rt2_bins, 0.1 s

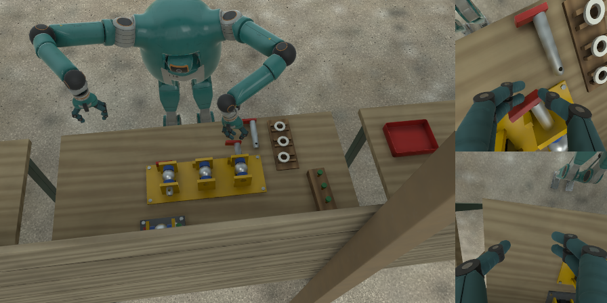R 423 -373 205, 0 0 -100, -19 98 0, 66, tips 0 -42 146, 12 41 147, -12 41 147. L 498 206 86, 4 21 -98, 49 85 20, 20, tips 0 19 146, 12 -18 147, -12 -18 146. Base. Camera 1388 30 1558, -48 8 -87, 12 99 2

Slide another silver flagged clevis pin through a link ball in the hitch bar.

0 128 128 128 128 128 128 122 128 128 128 128 128 128 128 128 128 134 128 127 128 128 128 214 128 128 128 128 128 128 128 128 128 128 128 128
